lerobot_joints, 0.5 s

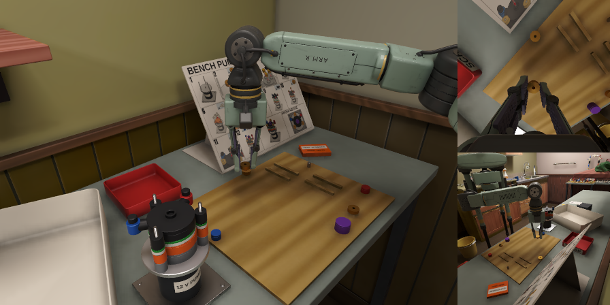R joints 35 98 -83 91 -82 96 -100, 762 102 886, 0 0 -100, -40 -92 0, 21. Torso joints 610. Base. Camera 200 349 1237, 83 -31 -47, -36 -93 -2
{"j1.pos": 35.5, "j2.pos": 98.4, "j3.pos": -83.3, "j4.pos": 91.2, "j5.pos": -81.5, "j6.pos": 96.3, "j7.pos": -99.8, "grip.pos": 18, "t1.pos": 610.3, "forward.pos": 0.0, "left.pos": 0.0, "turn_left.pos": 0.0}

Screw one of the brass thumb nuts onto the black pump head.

{"j1.pos": 26.5, "j2.pos": 103.9, "j3.pos": -78.2, "j4.pos": 95.1, "j5.pos": -75.0, "j6.pos": 100.2, "j7.pos": -133.2, "grip.pos": 11, "t1.pos": 610.6, "forward.pos": 0.0, "left.pos": 0.0, "turn_left.pos": 0.0}
